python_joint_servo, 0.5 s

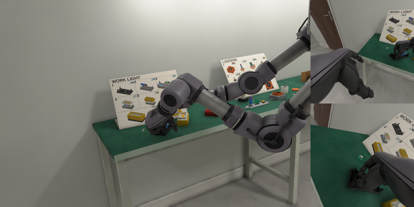R joints 48 -14 35 -32 -50 37, 732 -147 30, 5 0 -100, 96 -28 4, 1, tips 15 34 124, 21 56 126, 5 44 73, -11 40 65, -27 38 59. L joints 28 -6 98 17 -88 19, 607 134 143, -3 -51 -86, -100 -3 5, 58, tips 15 3 124, 25 -95 126, 5 -44 74, -11 -40 66, -27 -38 59. Torso joints 437. Base. Camera 261 954 493, 39 -88 -27, -92 -38 -10
right.servo_j([0.834, -0.243, 0.618, -0.552, -0.873, 0.652])
right.gripper.move(0.001)
right.move_thumb(0.015, 0.034, 0.124)
right.move_index(0.021, 0.056, 0.126)
right.move_middle(0.005, 0.044, 0.073)
right.move_ring(-0.011, 0.040, 0.065)
right.move_little(-0.027, 0.038, 0.059)
left.servo_j([0.485, -0.111, 1.716, 0.295, -1.530, 0.333])
left.gripper.move(0.058)
left.move_thumb(0.015, 0.003, 0.124)
left.move_index(0.025, -0.095, 0.126)
left.move_middle(0.005, -0.044, 0.074)
left.move_ring(-0.011, -0.040, 0.066)
left.move_little(-0.027, -0.038, 0.059)
torso.move(0.437)
base.move(0.000, 0.000, 0.000)

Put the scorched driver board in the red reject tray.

right.servo_j([0.825, -0.249, 0.695, -0.530, -0.934, 0.609])
right.gripper.move(0.000)
right.move_thumb(0.017, 0.046, 0.120)
right.move_index(0.020, 0.045, 0.121)
right.move_middle(0.005, 0.044, 0.069)
right.move_ring(-0.011, 0.040, 0.059)
right.move_little(-0.027, 0.038, 0.055)
